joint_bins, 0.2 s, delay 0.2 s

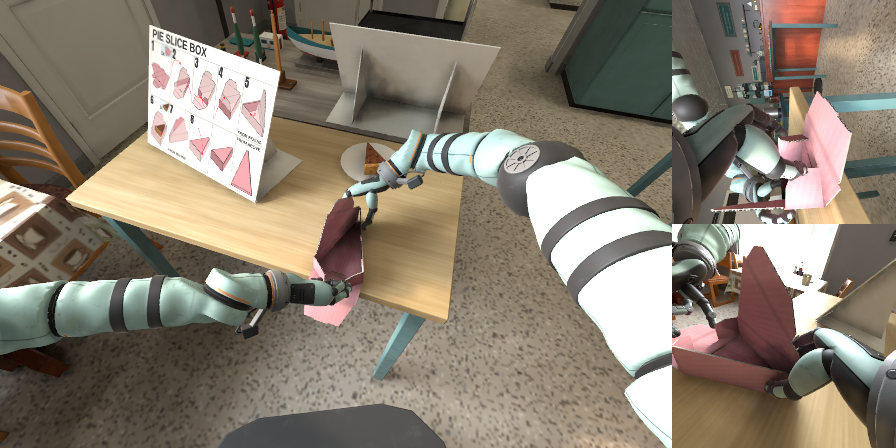R joints 88 29 -124 38 -15 83 84, 539 -99 33, -53 22 -82, 32 95 5, 34, tips 13 18 104, 17 73 106, 4 56 105. L joints 57 46 -81 115 19 -16 -3, 395 -36 37, 59 -44 -68, 39 89 -24, 30, tips 13 -10 105, 13 -68 106, 5 -37 62. Torso joints 239. Base. Head -6 45. Camera 141 -8 556, 60 -7 -79, -10 -99 1

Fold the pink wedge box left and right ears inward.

128 128 128 128 128 128 128 110 128 128 128 128 126 128 128 128 128 134 124 126 120 130 133 128 95 128 128 128 128 128 128 128 128 128 128 128 128 128 128 128
